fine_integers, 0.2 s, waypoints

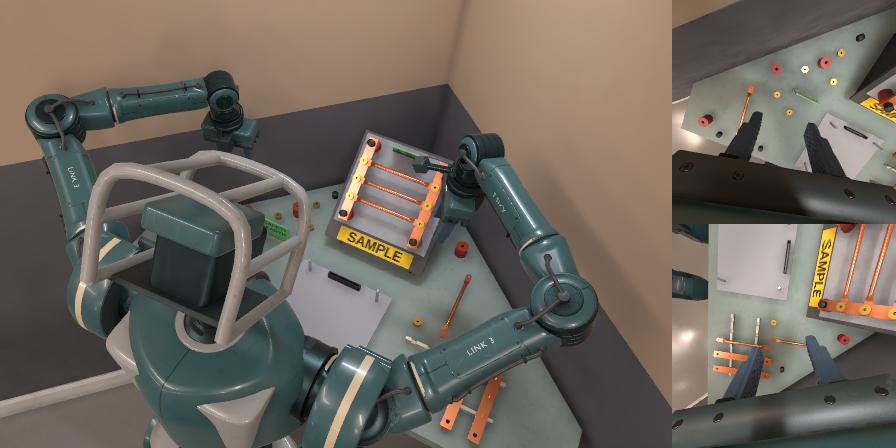R 479 -192 322, -6 16 -98, 93 36 1, 52. L 468 288 284, 10 2 -100, 22 -97 0, 52. Base. Camera -228 -315 1178, 56 28 -78, 47 -88 2
47926,-19152,32243,-16878,-24758,-1548,5208,46795,28788,28420,-31069,-3504,-1532,5178,0,0,0

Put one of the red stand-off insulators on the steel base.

57854,-22950,22243,-25245,-15636,-3812,5208,50747,32010,14420,-30510,-5660,-2380,5178,42,-12,-1
